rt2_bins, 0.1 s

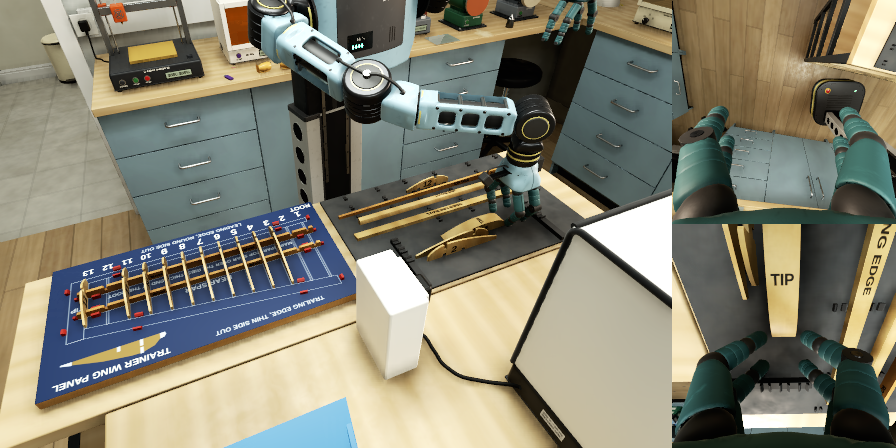R 555 45 893, 1 5 -100, -98 20 1, 34, tips 18 -25 131, 19 25 131, -19 25 131, -19 -25 131. L 303 506 1110, 0 0 -100, 0 -100 0, 112, tips 19 66 131, 19 -66 131, -19 -66 131, -19 66 131. Base. Camera 946 -637 1482, -64 40 -66, 55 83 -3

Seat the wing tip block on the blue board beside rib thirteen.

0 128 128 127 128 128 128 179 128 128 128 128 128 128 128 128 128 128 128 128 128 128 128 128 128 128 0 128 128 128 128 128 128 128 128 128 128 128 128 128 128 128
